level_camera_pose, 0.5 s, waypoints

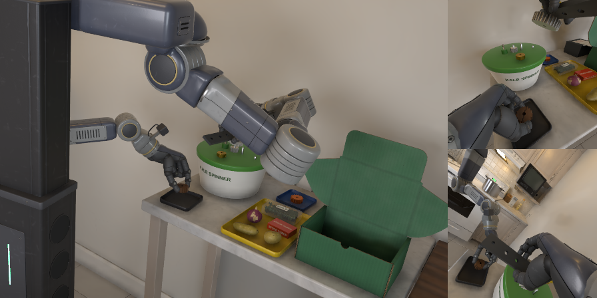R 75 466 1292, -33 90 27, -69 -43 58, 27, tips 15 25 124, 24 68 125, 6 67 125, -10 43 56, -22 41 51. L -43 647 1303, 41 85 -32, -61 0 -79, 17, tips 15 -25 124, 15 -69 125, 6 -45 63, -10 -42 56, -22 -42 51. Base. Camera 1518, 5 37 93, 99 -12 0
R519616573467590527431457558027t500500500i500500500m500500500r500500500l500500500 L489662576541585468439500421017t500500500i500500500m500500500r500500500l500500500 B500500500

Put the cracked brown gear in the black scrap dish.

R519616573467590527431457558012t500516496i499494499m499491497l500500501 L489663576541585468439500421002t501487497i502514496l501500501
